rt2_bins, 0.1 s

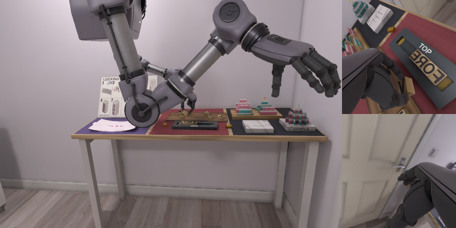R 464 -353 354, 32 -3 -95, 60 -76 23, 96, tips 15 -12 123, 26 105 124, 5 106 125, -16 106 122, -40 102 103. L 276 475 82, -22 18 -96, -91 31 26, 17, tips 14 -23 124, 22 -66 126, 5 -45 62, -12 -43 56, -28 -40 51. Base. Camera 178 -827 462, 0 96 -29, 100 -2 -6

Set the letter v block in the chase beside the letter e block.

0 128 128 128 128 128 128 0 128 128 128 128 128 128 128 128 128 128 128 128 128 128 128 133 122 128 122 123 102 250 128 128 128 128 128 128 128 128 128 128 128 128 128 128 128 128 128 128
